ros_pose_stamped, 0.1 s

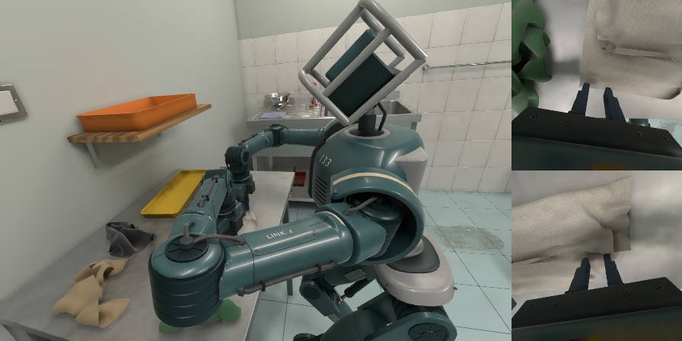R 398 -61 844, 0 1 -100, -7 -100 -1, 26. L 370 146 863, 0 0 -100, -21 -98 0, 27. Base. Camera 121 606 1330, 28 -86 -42, -96 -26 -10
right_pose: {position: {x: 0.3978, y: -0.0609, z: 0.8437}, orientation: {x: -0.999, y: 0.033, z: -0.001, w: 0.006}}
right_gripper: {position: 0.0260}
left_pose: {position: {x: 0.3699, y: 0.1463, z: 0.8629}, orientation: {x: -0.994, y: 0.106, z: -0.001, w: 0.000}}
left_gripper: {position: 0.0270}
base: {forward: 0.0000, left: 0.0000, turn_left: 0.000}

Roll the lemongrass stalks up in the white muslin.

right_pose: {position: {x: 0.3978, y: -0.0609, z: 0.8404}, orientation: {x: -0.999, y: 0.033, z: -0.001, w: 0.006}}
left_pose: {position: {x: 0.3701, y: 0.1468, z: 0.8532}, orientation: {x: -0.997, y: 0.072, z: -0.001, w: 0.000}}
base: {forward: 0.0001, left: 0.0001, turn_left: 0.000}
